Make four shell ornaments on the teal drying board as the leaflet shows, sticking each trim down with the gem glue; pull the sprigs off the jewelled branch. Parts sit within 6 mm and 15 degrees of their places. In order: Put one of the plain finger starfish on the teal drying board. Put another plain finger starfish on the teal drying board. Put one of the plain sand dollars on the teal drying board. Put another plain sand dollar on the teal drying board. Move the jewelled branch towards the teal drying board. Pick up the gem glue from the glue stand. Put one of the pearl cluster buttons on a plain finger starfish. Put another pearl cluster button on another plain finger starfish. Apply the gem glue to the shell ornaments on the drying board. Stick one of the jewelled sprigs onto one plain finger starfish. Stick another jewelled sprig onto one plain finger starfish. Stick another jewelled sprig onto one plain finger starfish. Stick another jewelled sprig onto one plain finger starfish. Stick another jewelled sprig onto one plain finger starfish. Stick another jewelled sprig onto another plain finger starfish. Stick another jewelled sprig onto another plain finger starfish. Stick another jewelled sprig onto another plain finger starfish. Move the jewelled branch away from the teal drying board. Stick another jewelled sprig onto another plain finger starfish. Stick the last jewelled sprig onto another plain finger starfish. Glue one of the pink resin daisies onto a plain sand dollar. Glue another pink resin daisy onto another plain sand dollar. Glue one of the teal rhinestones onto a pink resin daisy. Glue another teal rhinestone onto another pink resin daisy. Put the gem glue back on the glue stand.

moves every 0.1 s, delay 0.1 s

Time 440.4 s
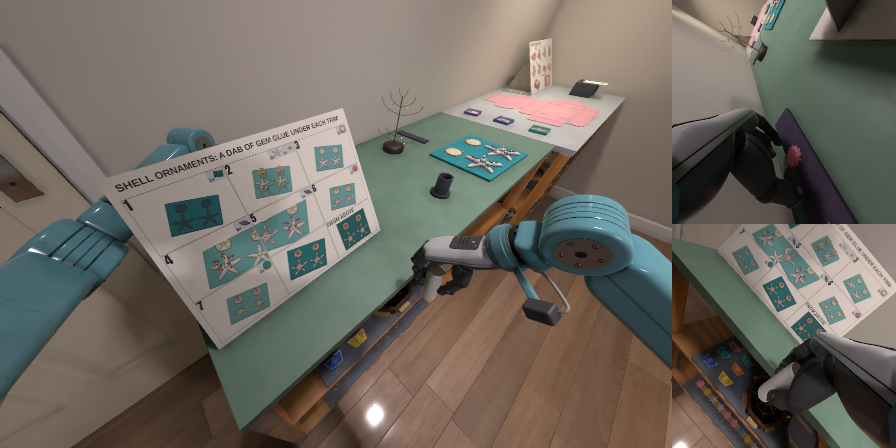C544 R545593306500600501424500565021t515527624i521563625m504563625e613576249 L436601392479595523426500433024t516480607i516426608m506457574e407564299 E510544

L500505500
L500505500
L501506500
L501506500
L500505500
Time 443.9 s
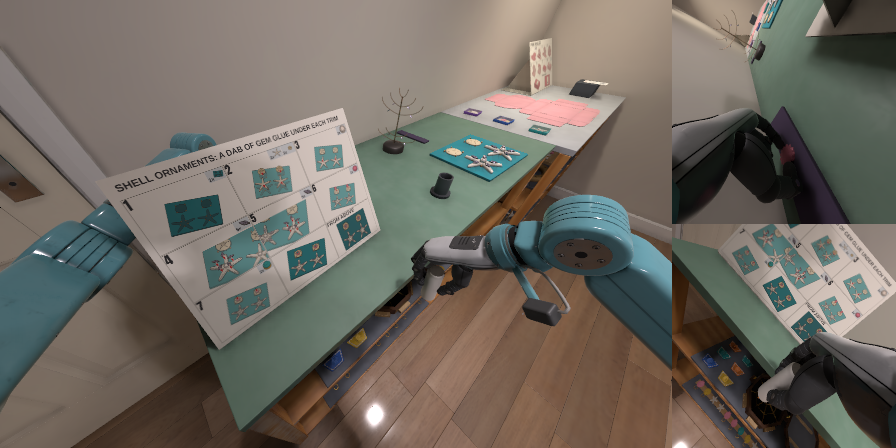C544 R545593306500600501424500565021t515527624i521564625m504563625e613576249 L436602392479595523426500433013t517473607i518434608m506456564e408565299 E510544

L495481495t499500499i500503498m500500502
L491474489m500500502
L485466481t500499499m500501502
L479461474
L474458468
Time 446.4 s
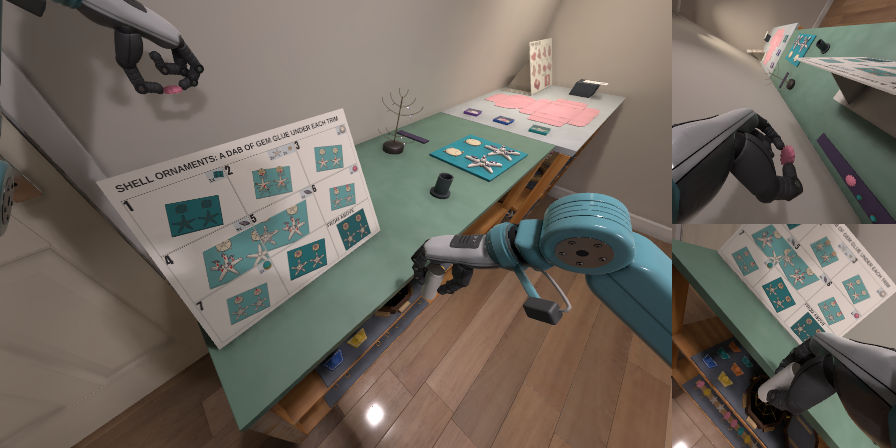C544 R545593306500600501424500565021t515527624i521564625m504563625e613576249 L430527361479595523426500433014t517474606i517435608m506457567e397535298 E510544

R500477499e497477496 L500477498e507479497
R500473500e497475498 L500473499e508476498
R500475500e497477498 L500475500501500500500e507477497
R500479500e497478496 L500479500e505479496
R500481500e497478495 L500480500e504479495
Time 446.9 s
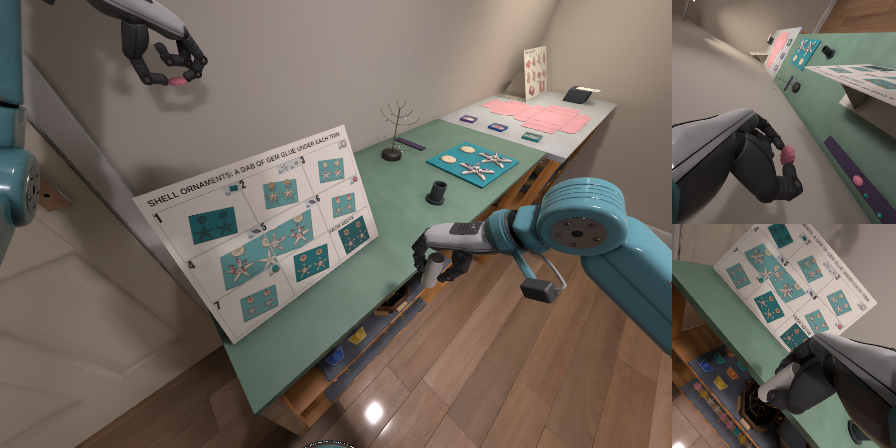C544 R547591312500600501424499565021t515527624i521563625m504563625e613576253 L431525366479595524426501433014t517474606i517435608m506457567e401535302 E510544

R500480500e497478495 L500480500e505478496
R500480500e496478496 L500480501e505478496
R500480500e496479496 L500480501e504478496
R500480500e497479496 L500481500e504478496
R500481500e497479496 L500482500e504480496
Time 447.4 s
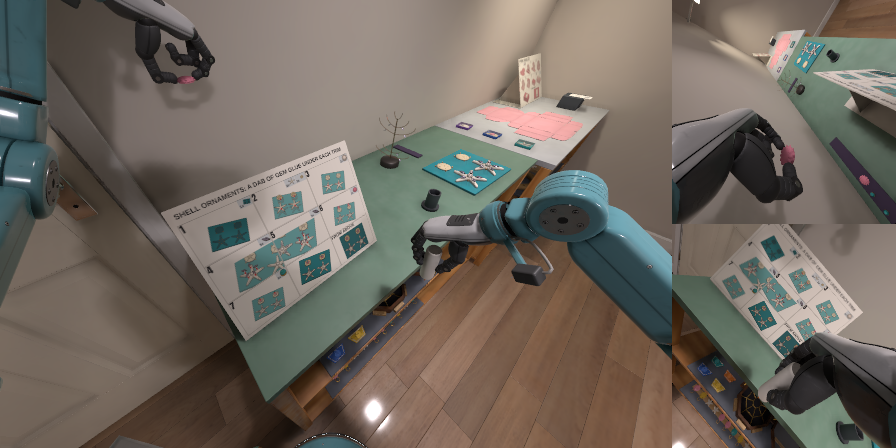C544 R548591317500600501424499565021t515527624i521564625m504563625e612575256 L432525371479595524426501433014t517474606i517435608m506457567e405534305 E510544

R500481500e497479496 L500481501e505479496
R500481500e496479496 L500481501e506478497
R500481500e496479496 L500482501e506479497
R500485501e496480495 L501486501499500500500e504481496
R500492501e497487496 L500492501e503488498
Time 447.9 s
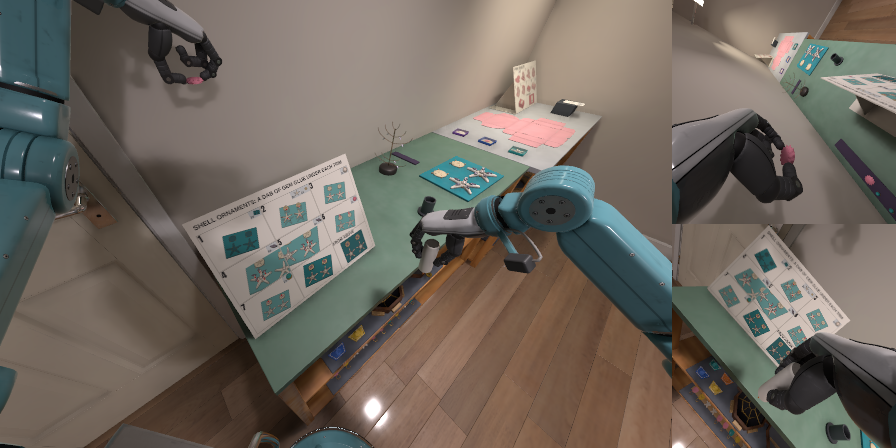C544 R548593322500600501424499565021t515527624i521563625m504563625e611576259 L433527376479595524426501433014t517474606i517435608m506457567e408535308 E510544

R500498500499500500500 L500498501
hold
R500499501
L500498500
hold
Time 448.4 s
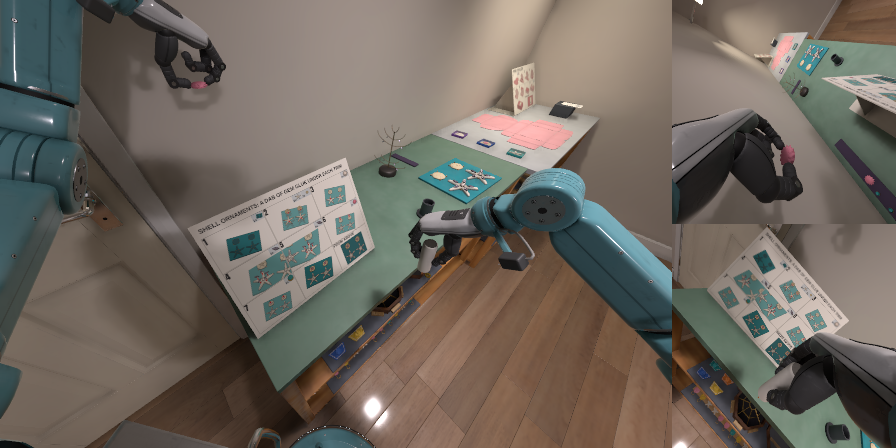C544 R549594323500600500424500565021t515527624i521563625m504563625e611575259 L433528378479595523426500433014t517474606i517435608m506457567e409534308 E510544

hold
B503497500
B508493501
B513489501
B517485501
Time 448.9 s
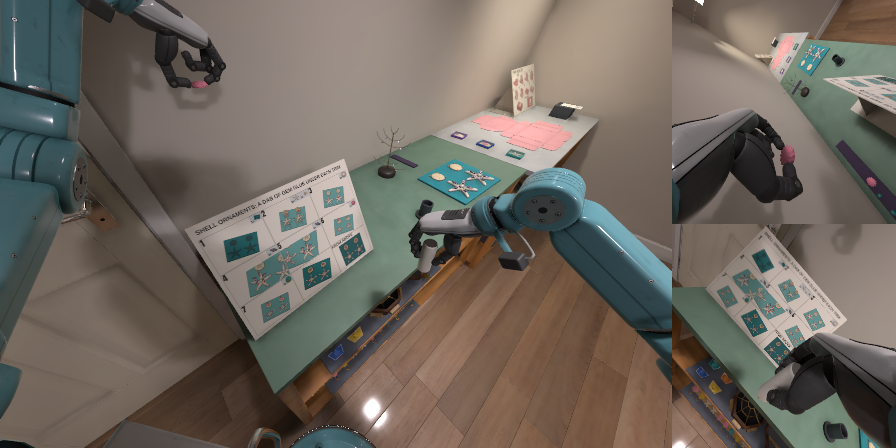C544 R549594323500600500424500565021t515527624i521563625m504563625e611575259 L433528378479595523426500433014t517474606i517435608m506457567e410534309 E510544

B521481502
B525477503
B529474503
B533471503
B537468503
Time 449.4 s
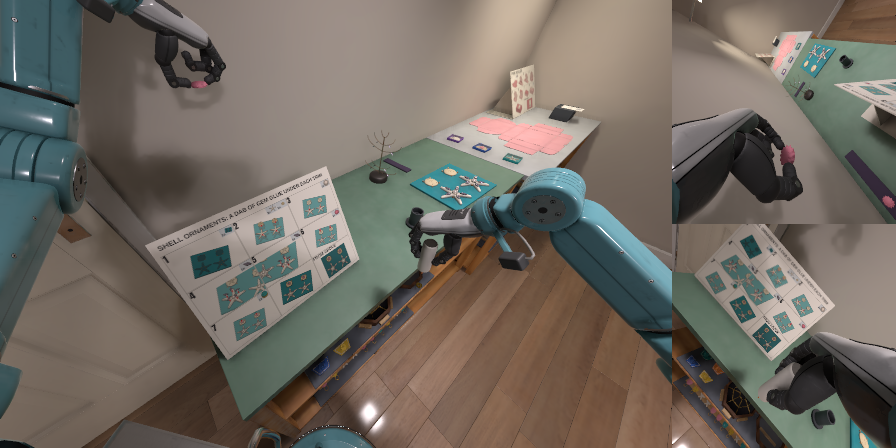C544 R549594323500600500424500566021t515527624i521563625m504563625e609575258 L433528378479595523426500433014t517474606i517435608m506457567e408534307 E510544

B540465504
B543462504
B545459504
B547458504
B549456504
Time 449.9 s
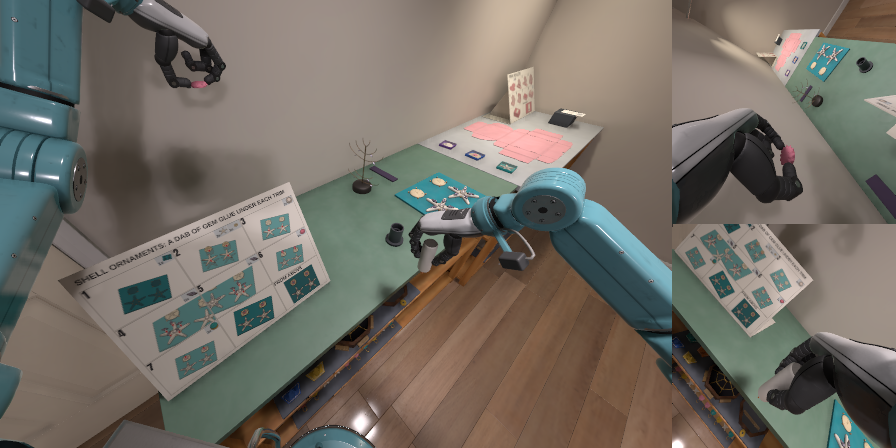C544 R549594323500600500424500566021t515527624i521564625m504563625e608575257 L433528378479595523426500433014t517474606i517435608m506457567e407534306 E510544

L500500500 B551455505
B552454505
B553454505
B553453505
B552453505
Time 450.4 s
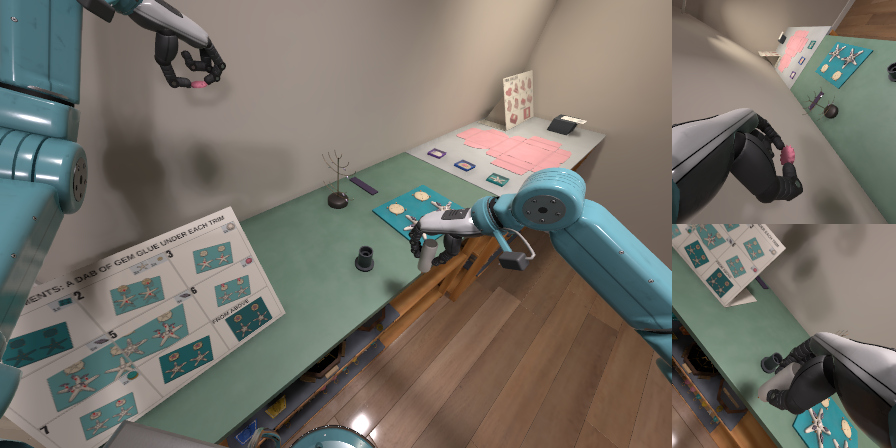C544 R549594323500600500424500565021t515527624i521563625m504563625e611575259 L433528378479595523426500433014t517474606i517435608m506457567e409534308 E510544

B552454505
B551455504
B550456504
B548458504
B546460505
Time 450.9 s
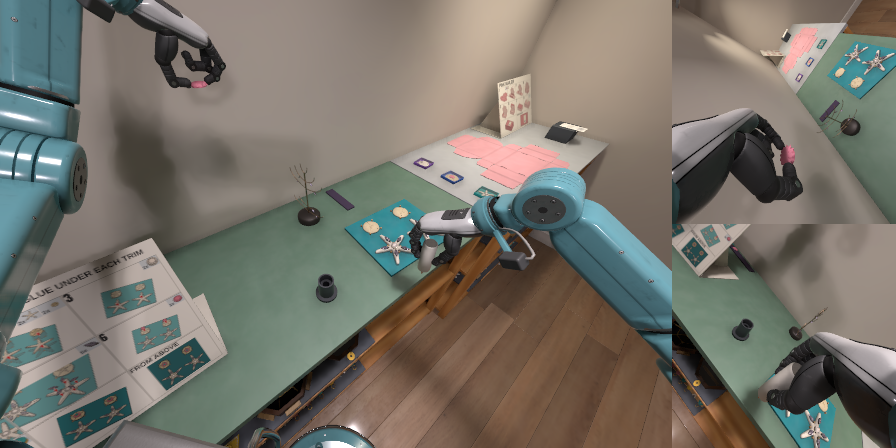C544 R549594323500600500424500565021t515527624i521563625m504563625e611575259 L433528378479595523426500433014t517474606i517435608m506457567e409534308 E510544

B543462504
B540464504
B537466503
B534470503
B530474503
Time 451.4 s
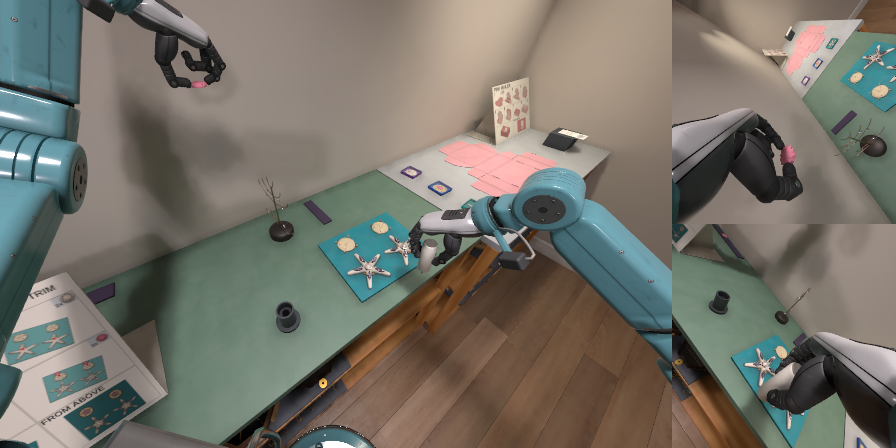C544 R549594323500600500424500565021t515527624i521563625m504563625e608575257 L433528378479595523426500433014t517474606i517435608m506457567e407534307 E510544

B526477503
B522480502
B517484501
B513488501
B509492501
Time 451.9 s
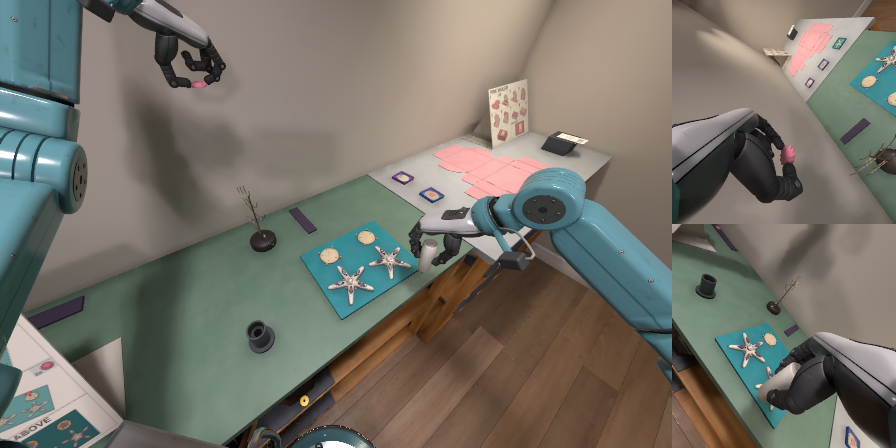C544 R549594323500600500424500565021t515527624i521563625m504563625e610575258 L433528378479595523426500433014t517474606i517435608m506457567e408534308 E510544

hold
hold
hold
hold
hold
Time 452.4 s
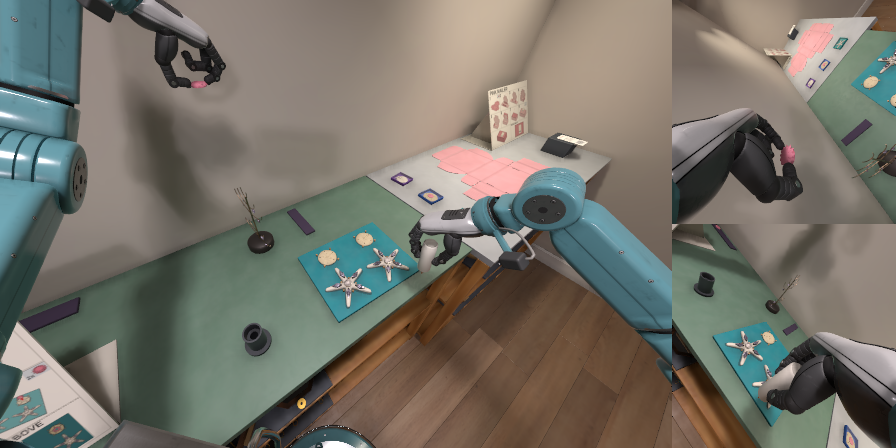C544 R549594323500600500424500565021t515527624i521563625m504563625e611575259 L433528378479595523426500433014t517474606i517435608m506457567e410534308 E510544

hold
hold
R494502503
R487504508
R480506513500500501500
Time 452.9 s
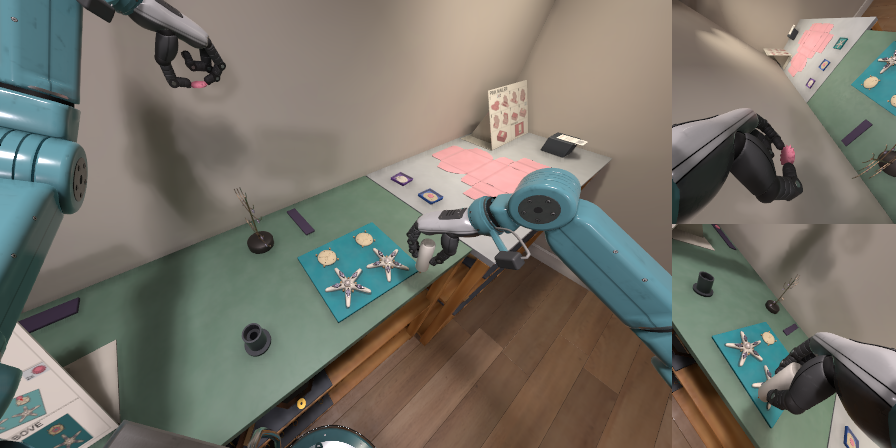C544 R546595325500600500424500566021t515527624i521563625m504563625e609576261 L433528378479595523426500433014t517474606i517435608m506457567e409534308 E510544

R474507516
R467510519500500501500
R462511523499500501500
R459512525499500501500
R458512525500500502500
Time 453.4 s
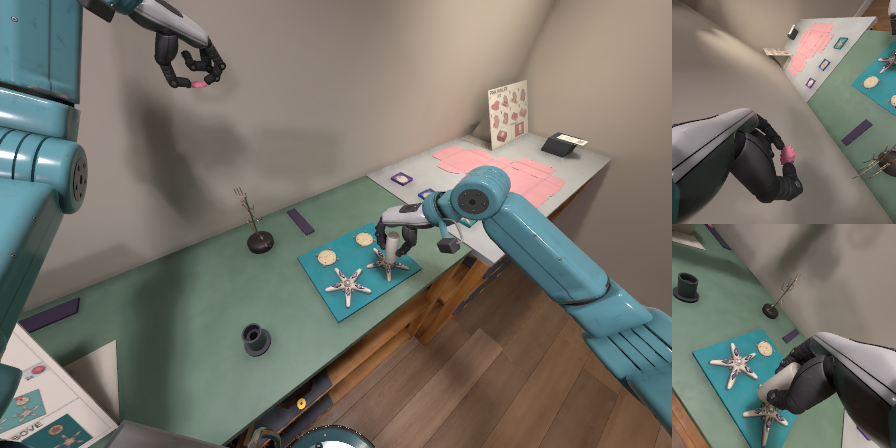C544 R528601336498600498424500565021t515527624i521564625m504563625e593578273 L433528378479595523426500433014t517474606i517435608m506457567e409534308 E510544

R458512525
R458513525500500501500
R458513525500500501500
R460512525500500502500
R463512522
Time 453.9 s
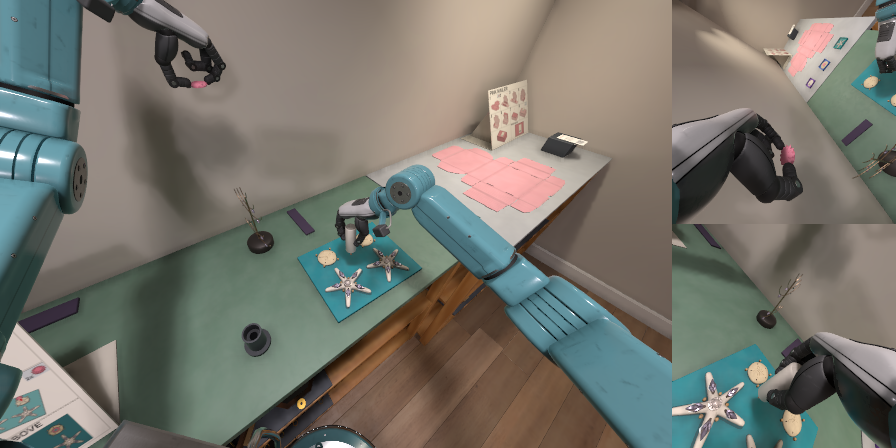C544 R506608349496600497424499565021t515527624i521563625m504563625e571576283 L433528378479595523426500433014t517474606i517435608m506457567e409534308 E510544

R468512519e467488510
R475514516501501501500e475487508
R482516512e482490505
R490515507e490495502
R496512503e496499500
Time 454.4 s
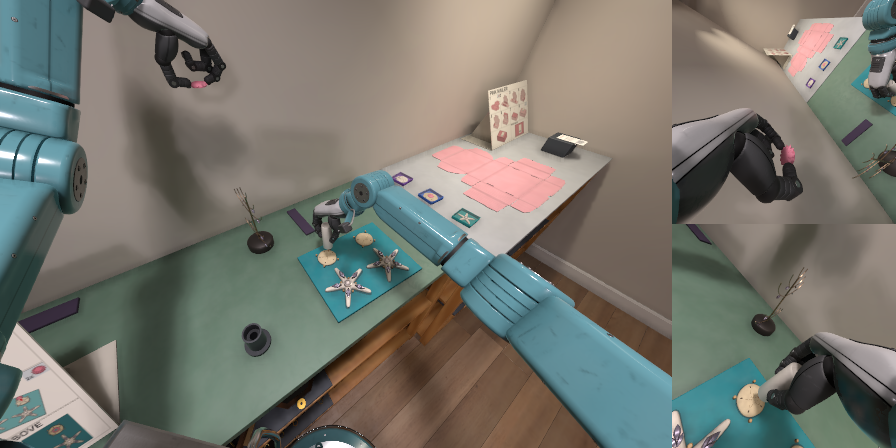C544 R494615357495600497425498566021t515527624i521563625m504563625e558570286 L433528378479595523426500433014t517474606i517435608m506457567e409534308 E510544

R500507501e501499500
R500504500e502498501
R500501500500500501500
hold
hold
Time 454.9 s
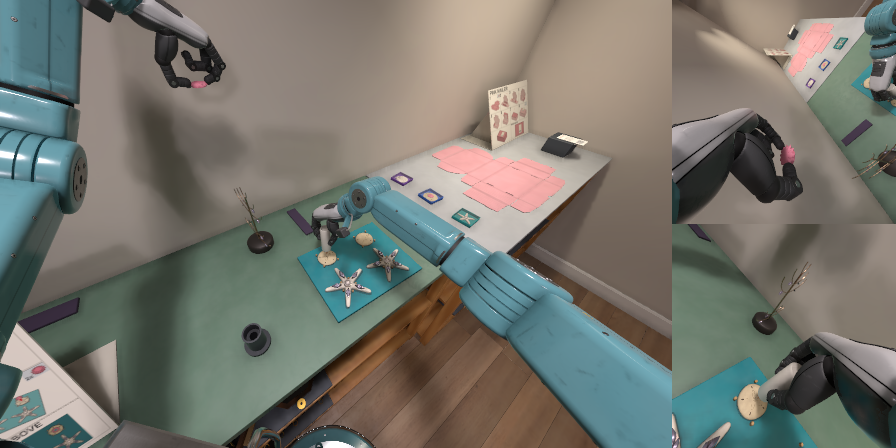C544 R493617357494600498425497566021t515527624i521563625m504563625e559570287 L433528378479595523426500433014t517474606i517435608m506457567e409534308 E510544

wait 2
R501501500499500500500
R501503500498500501500
R501504500498500502500e500497501
R501505499e502497501
R501504500e502497501
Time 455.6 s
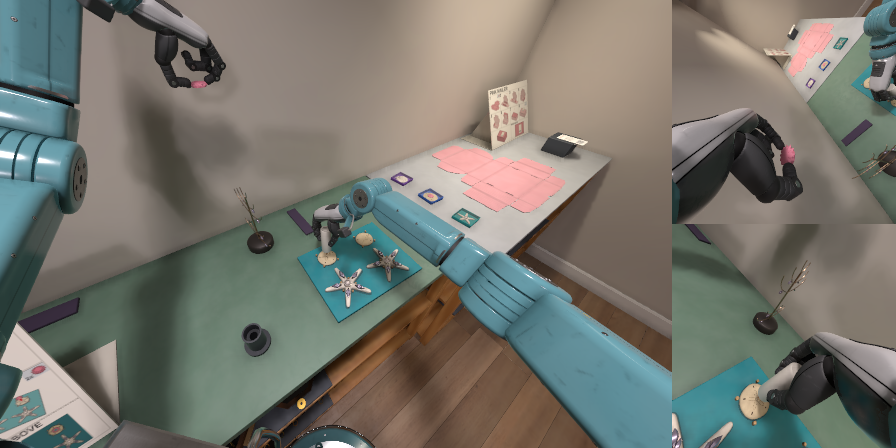C544 R494619357492600495425497566021t515527624i521563625m504563625e558569287 L433528378479595523426500433014t517474606i517435608m506457567e409534308 E510544

R501505500e501499502
R501505500e501498502
R500505500e500498501
R500505500e499498501
R500506500e499499501
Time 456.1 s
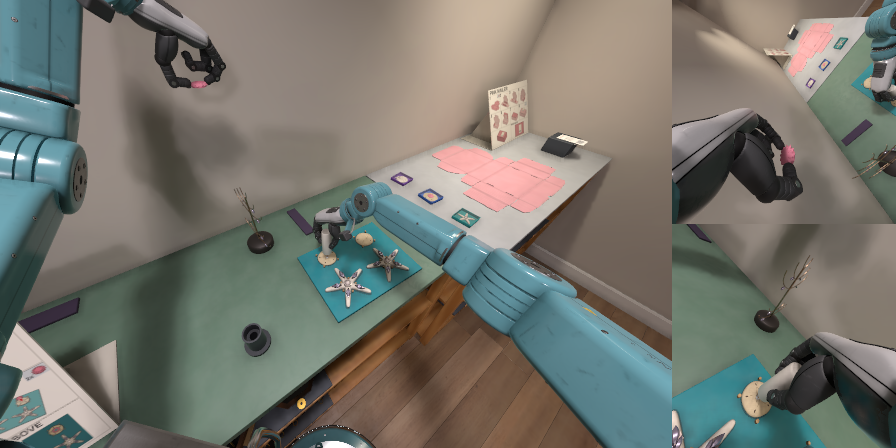C544 R494621357492600495425497566021t515527624i521563625m504563625e559568288 L433528378479595523426500433014t517474606i517435608m506457567e409534308 E510544

R500500500e500501500
hold
hold
hold
hold
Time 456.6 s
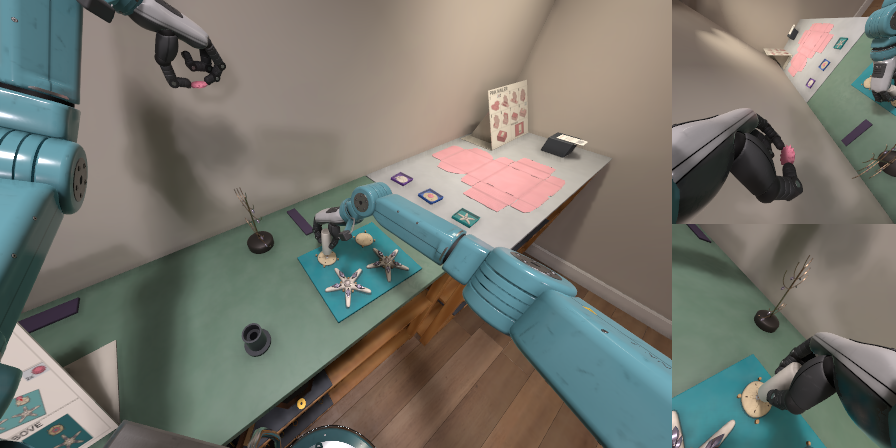C544 R494621357492600495425497566021t515527624i521564625m504563625e559568287 L433528378479595523426500433014t517474606i517435608m506457567e409534308 E510544

R500500500
R501497500 L502503501499499500500
R502490500e505492503 L506509503498496501500
R507484499e514488504 L512517506496492502500
R520483496 L519524509494488503500
R535487494 L527532510493484505500
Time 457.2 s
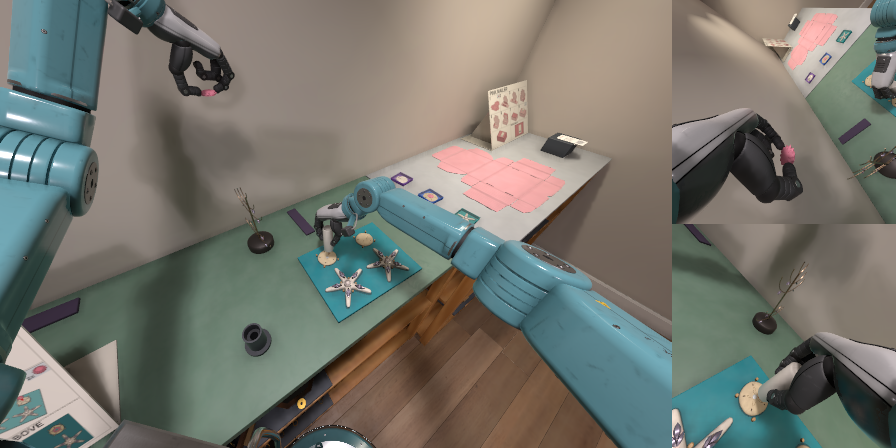C544 R496617357492600496425497566021t515527624i521564625m504563625e562565288 L437534379476596517432496427014t517474606i517435608m506457567e412536309 E510544

R547492492 L536539509494480506500
R552497491 L540544505496479506500
R554499490 L539548501498481506500
R555500490 L535550497500484505500
R555500490 L532552493501488503500t501498500i501504498
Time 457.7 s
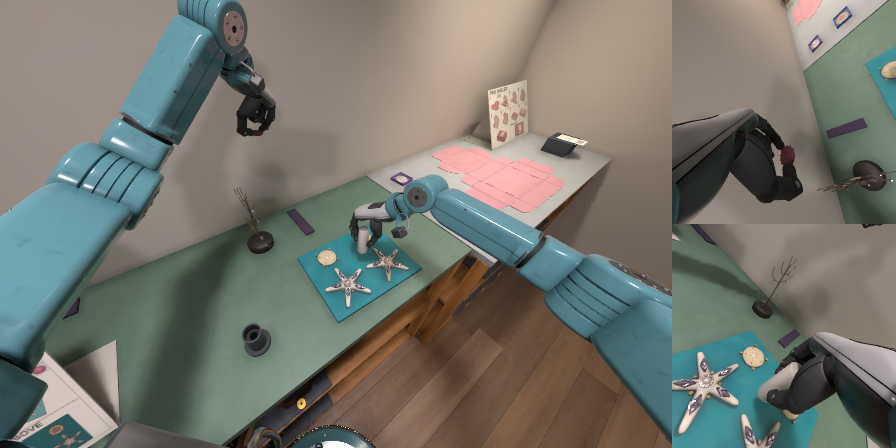C544 R522614352492600496425497566021t515527624i521563625m504563625e585566283 L455557381463593498462483409014t517474606i517435608m506457567e425544313 E510544

R553500491 L530554490502490502500
R550500492 L528555489503492501500m500499499
R545500493 L526555488504494501500t500497498m500499498
R537500493 L525555486504495500500
R530500495 L524555485504495499500m500500498e505531489
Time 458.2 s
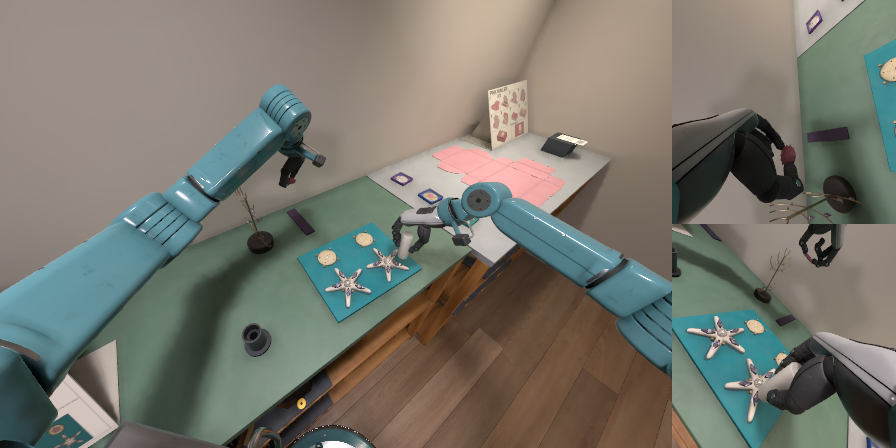C544 R549614347492600496425497566021t515527624i521563625m504563625e603567272 L471586375461592497478488403014t518474607i518435608m506456566e431562311 E510544

R523500496 L523555484503496498500t499498499
R515500497 L524554482503497498500
R507500499 L524552480504498497500
R502500500 L524549479504498497500
L522544479503498497500
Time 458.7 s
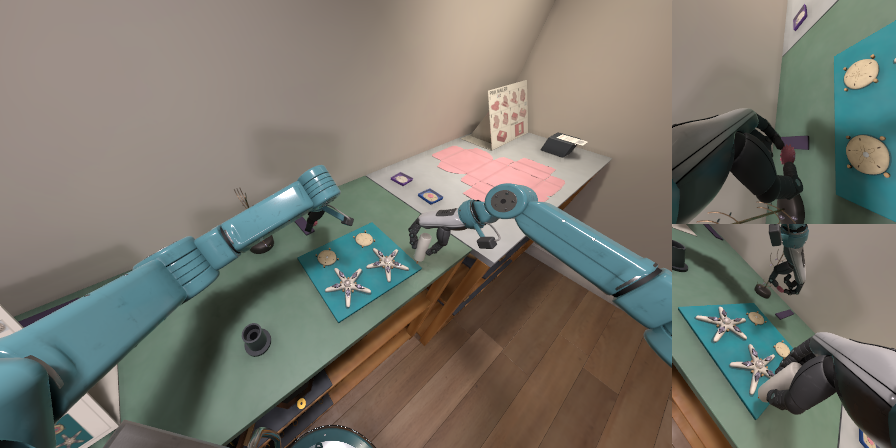C544 R558614345492600495425497566021t515527624i521563625m504563625e608567267 L484615365465594501484495401014t518474607i518435608m506456565e435579304 E510544

L520538481503499496500t499499499
L515533485503499497500t499500499i500503499m500500502
L510528489502499498500e503510492
L505521495m500500502e501505495
L501514499t500499499m500500502
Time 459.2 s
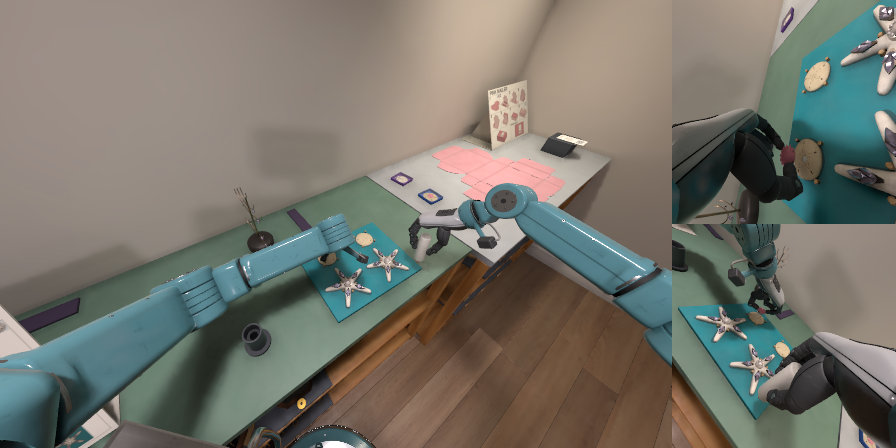C544 R558614345492600495425497566021t515527624i521563625m504563625e608567267 L492633357469595504487500401014t517474607i517435608m506456566e439589297 E510544

L500507500
L499503500
hold
hold
L500500500
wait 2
L500501500
L501503500
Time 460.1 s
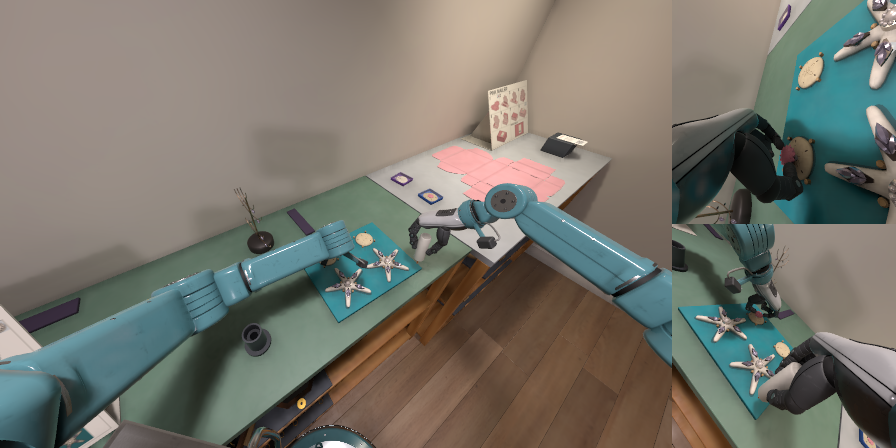C544 R558614345492600495425497566021t515527624i521563625m504563625e608567267 L492636357469595504487500401014t517474607i517435608m506456568e439590296 E510544

L501504500
L501505500
L500505500
L500506499
L500506499
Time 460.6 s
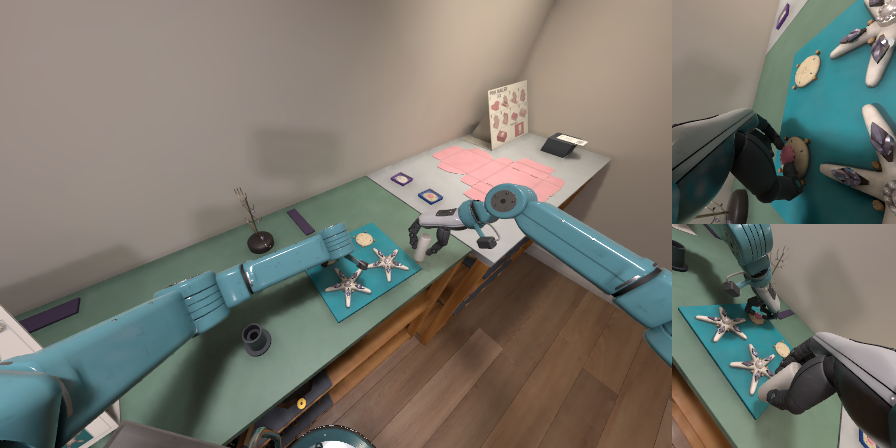C544 R558614345492600495425497566021t515527624i521563625m504563625e608567267 L492638357469595504487500401014t517474607i517435608m506456568e440591295 E510544

L500500500
hold
L500500500
hold
hold
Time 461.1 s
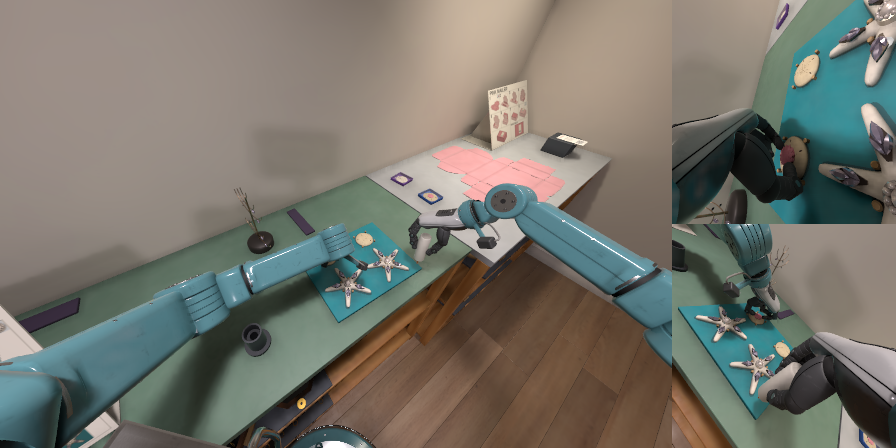C544 R558614345492600495425497566021t515527624i521563625m504563625e608567268 L492639357469595504487500401014t517474607i517435608m506456568e440591295 E510544

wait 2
Li500501500
Lt500501500i500499500
hold
Lt500503500i500498500
Lt500503500i500497500
Lt499505500i499493500m500500501
Lt499503500m500500503
Lm500501504
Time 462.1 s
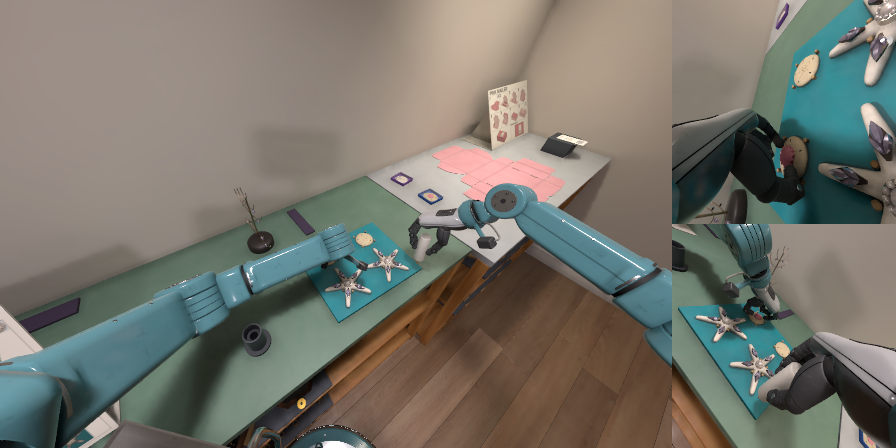C544 R558614345492600495425497566021t515527624i521563625m504563625e608567267 L492639357469595504487500401022t517479606i517429608m506456568e440591295 E510544

Lm500501504
Lm500500503
Lm500500502
hold
Lm500500501
hold
L500499500
L500492500
L502484500
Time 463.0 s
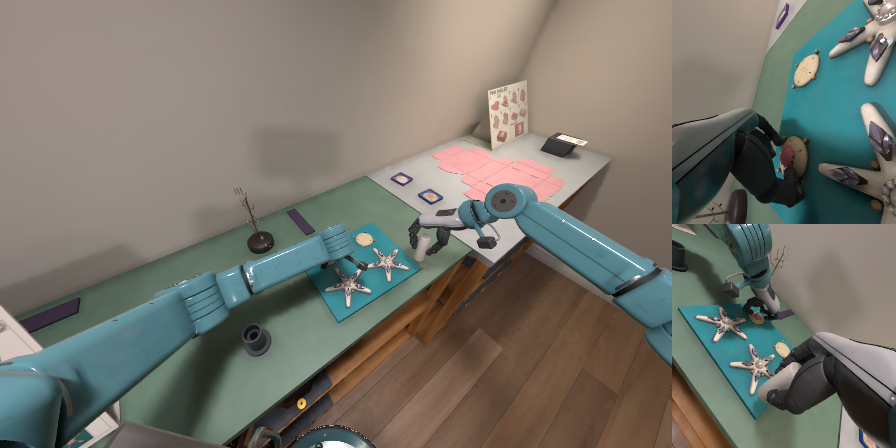C544 R558614345492600495425497566021t515527624i521563625m504563625e608567267 L492638357469595504487500401023t516480606i516427608m506457574e439591295 E510544

L510475498499501500500
R501500500 L521469496499503500500t500501500i500499500
R507500499 L534466494500504500500
R515500497 L544465492500504500500
R524500495 L549464491500505500500
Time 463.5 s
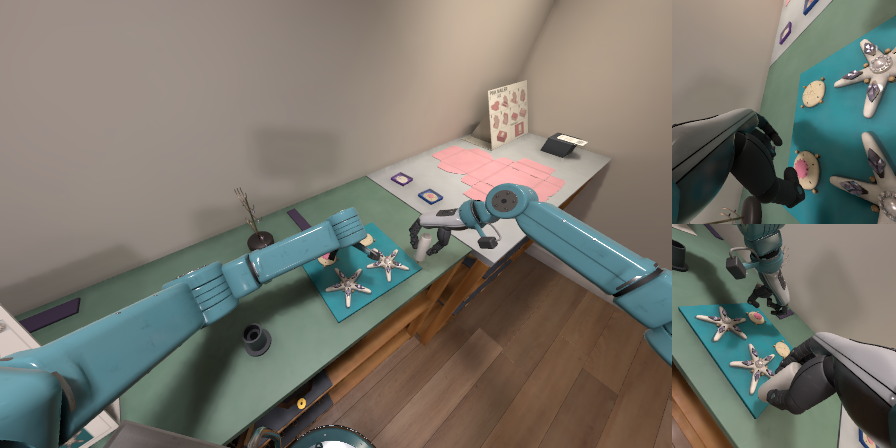C544 R559614345492600495425497566021t515527624i521563625m504563625e608567267 L501625356470595505483500401024t516480606i516426608m506457574e445587298 E510544

R532500494 L549464491500505500500e539476508
R537500494 L545466492500504500500e534469510
R539499494 L541469493500504500500e529463511
R536500494 L535474493500504500500e524464509
R530500494 L529478494500503499500e520468506
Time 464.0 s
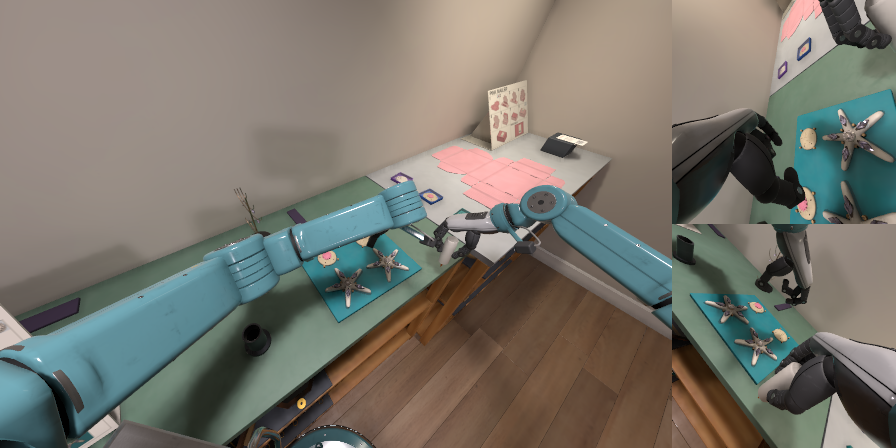C544 R578614342492600495425497566021t515527624i521563625m504563625e615566260 L528605351470595508474500403025t516481606i516426608m506457574e467569304 E510544

R523500496 L521484496500502499500e515475504
R517500497 L515488498e511480503
R509500498 L508493499
hold
L500500500
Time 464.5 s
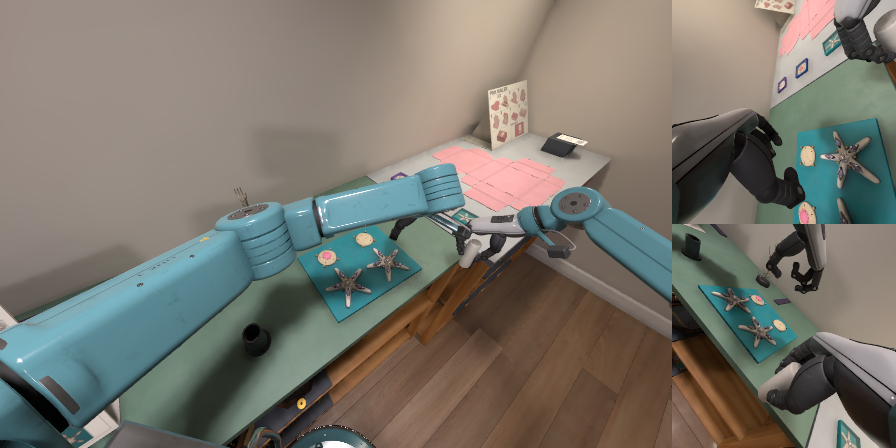C544 R587614339492600495425497566021t515527624i521563625m504563625e617565258 L536599349470595509472500404025t516481606i516426608m506457574e472560305 E510544

hold
hold
B498502499
R500500500 B493505498
B488509497
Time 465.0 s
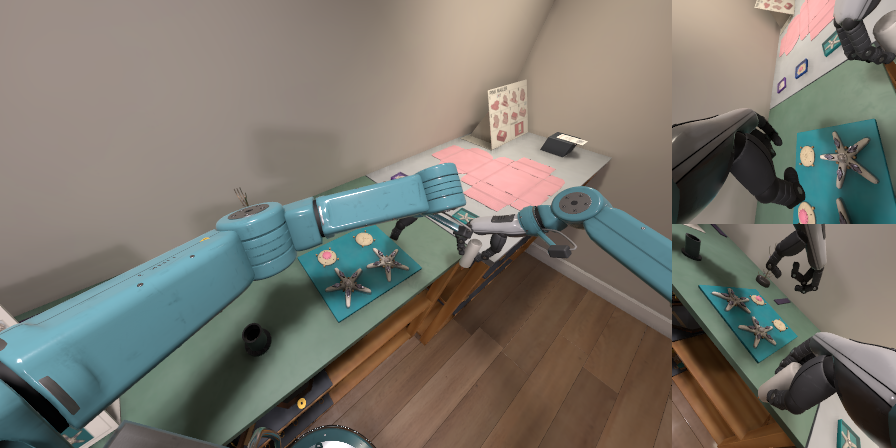C544 R587614339492600495425497566021t515527624i521563625m504563625e617565258 L536599349471595509472500404025t516481606i516426608m506457574e472560305 E510544

B483513496
B478517494
B474520493
B470524492
B465527491
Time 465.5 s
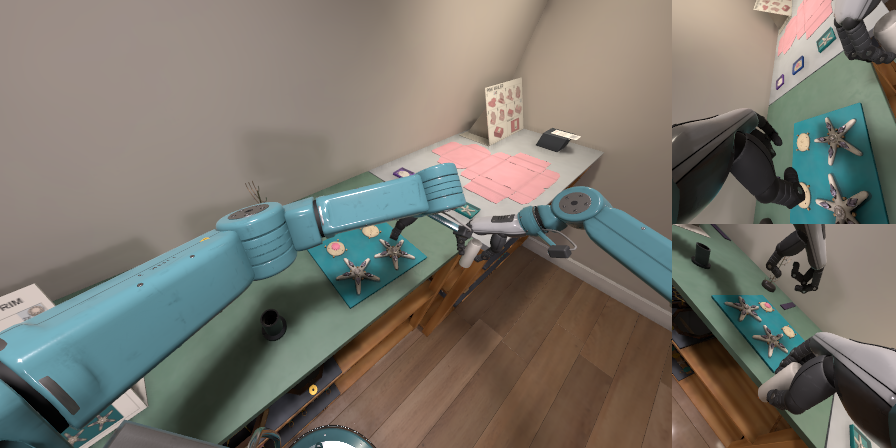C544 R587614339492600495425497566021t515527624i521563625m504563625e618565259 L536599349471595509472500404025t516481606i516426608m506457574e474560306 E510544

B461530489
B458532488
B456535488
B453537488
B450539487
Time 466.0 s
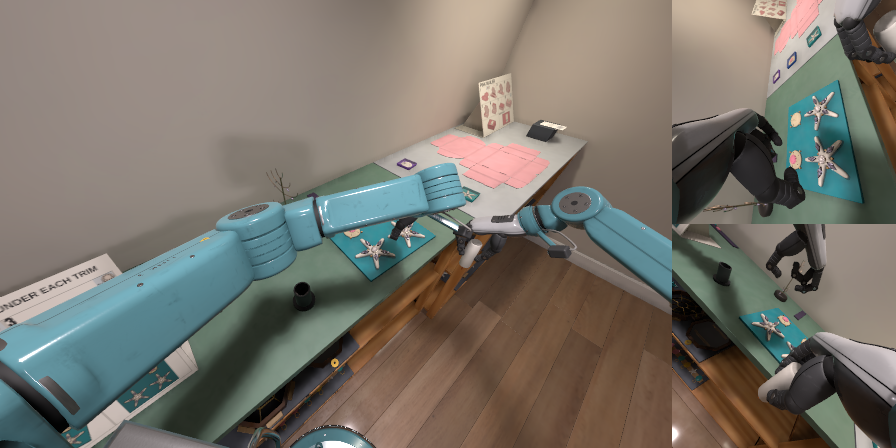C544 R587614339492600495425497566021t515527624i521563625m504563625e617565257 L536599349471595509472500404025t516481606i516426608m506457574e472560305 E510544

B448541486
B447542485
B446543485
B445543485
B445543485
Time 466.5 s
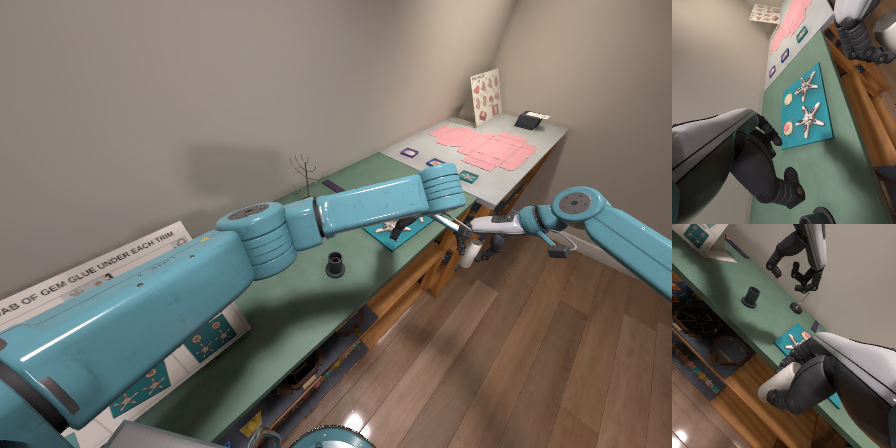C544 R587614339492600495425497566021t515527624i521564625m504563625e620565261 L537599349471595509472500404025t516481606i516426608m506457574e475560307 E510544

B445543485
B445543485
B447542486
B449541486
B451539486
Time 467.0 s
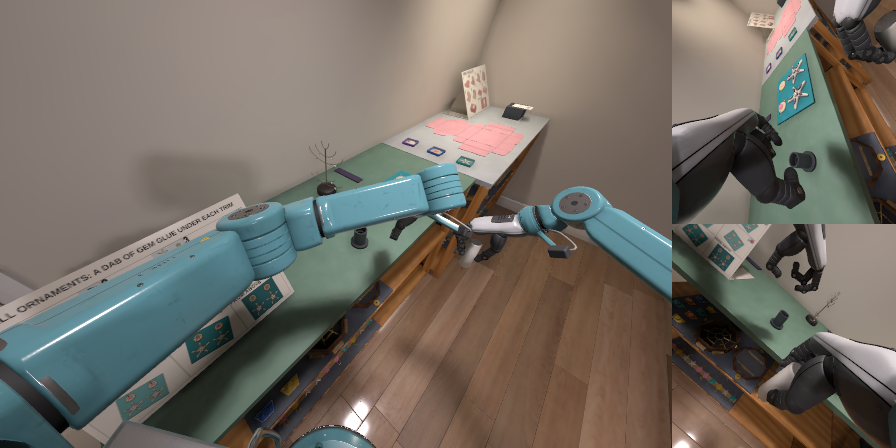C544 R587614340492600495425497566021t515527624i521564625m504563625e620565261 L537598349471595509472500404025t516481606i516426608m506457574e475560307 E510544

B453537487
B456534488
B459532489
B462529490
B466526491
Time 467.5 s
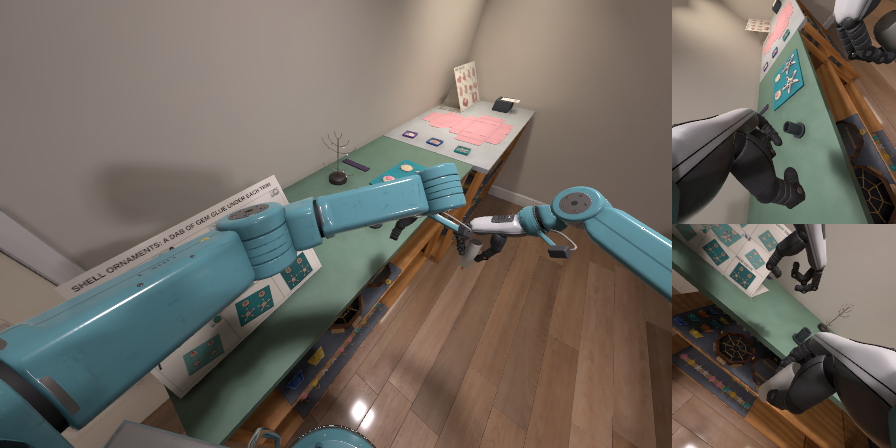C544 R587614340492600495425497566021t515527624i521564625m504563625e619565260 L537599349471595509472500404025t516481606i516426608m506457574e474560307 E510544

B471523492
B475519493
B479516494
B484512496
B489508497
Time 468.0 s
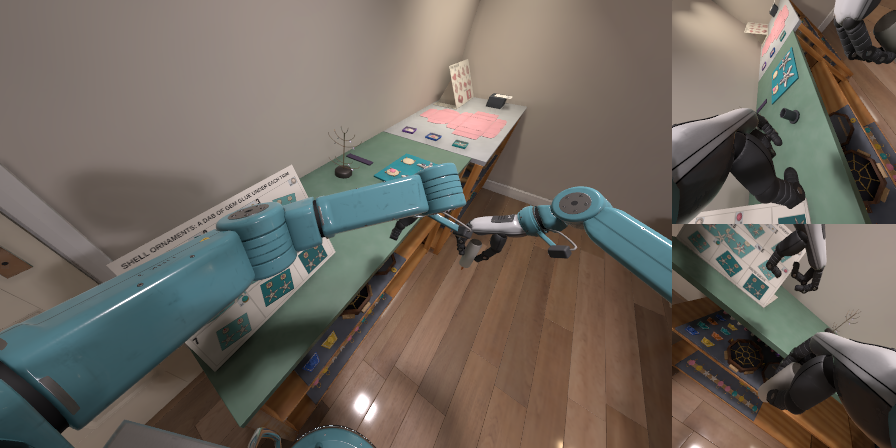C544 R587614340492600495425497566021t515527624i521564625m504563625e618565259 L537599349471595509472500404025t516481606i516426608m506457574e473560306 E510544

B494504499
hold
hold
hold
R500505500e498511500 L500505500e502512498
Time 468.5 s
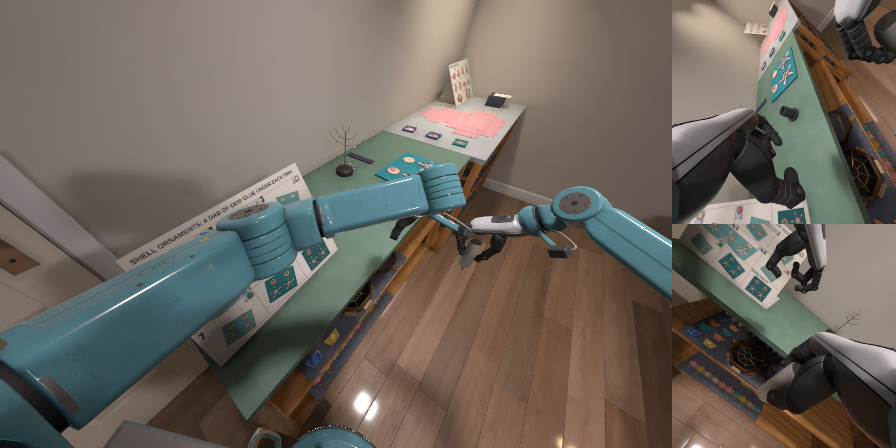C544 R587614339492600495425497566021t515527624i521564625m504563625e617565258 L537599349471595509472500404025t516481606i516426608m506457574e472560305 E510544

R500513500e496526501 L500513500e504528496
R500523500499500500500e495536501 L500523500e505539496
R500527501e495538501 L501527501e506542495
R500525500e497535501 L500525500e505539496
R500520500e500530501 L500521500e505534498
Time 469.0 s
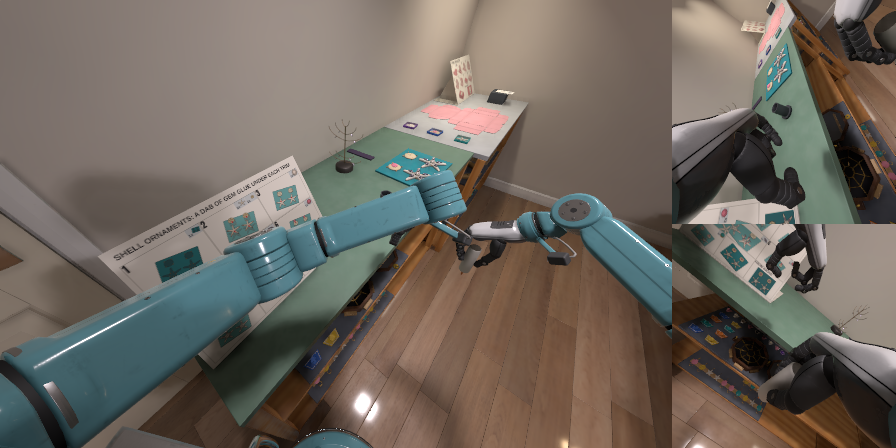C544 R587616336492600495425497566021t515527624i521563625m504563625e614573254 L536601346471595508472500404025t516481606i516426608m506457574e474570299 E510544

R499519500e500529501 L500519500e505533498
R500519500e500530501 L500519500e506533497
R500514500e501528501 L500515499e507532497
Re500521501 L500506499e508524495
R500499499 Le506511495
